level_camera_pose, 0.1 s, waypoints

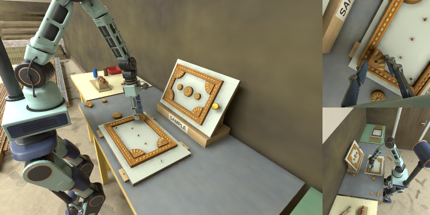R -108 507 820, 17 98 -4, -18 -1 -98, 53. Base. Camera 558, 2 49 87, 100 -4 0
R473627455517598496482499402053 B500500500

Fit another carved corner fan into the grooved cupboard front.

R473628455517598496481499402043
